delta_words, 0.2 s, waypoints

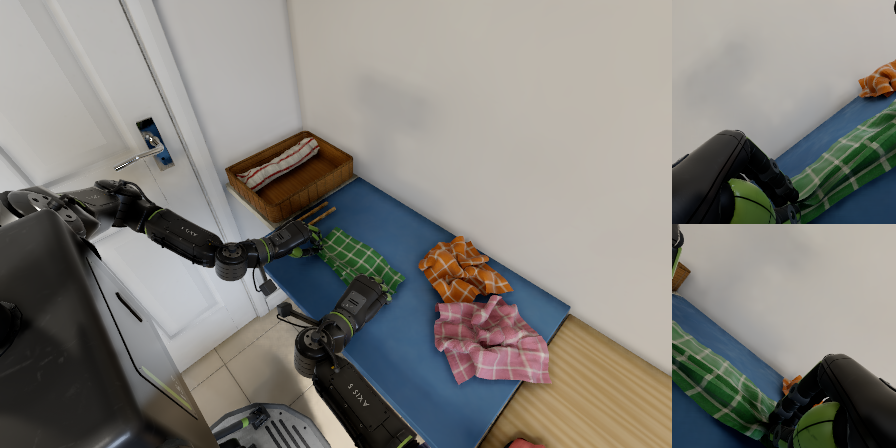R 50 639 401, 38 79 49, 48 -61 62, 0, tips 13 39 124, 20 52 126, 4 52 126, -13 47 122, -27 49 109. L -75 639 538, 49 79 37, -63 61 -47, 0, tips 14 -36 124, 19 -51 126, 4 -51 126, -13 -47 122, -27 -49 109. Base. Camera 669, -3 72 69, 100 4 0

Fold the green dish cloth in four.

R left 1 open 5t502492500i501511500m500512500r499516501l498515501 L right 0 open 6t501505499i502488500m500488499r499484501l498483501 B500500500
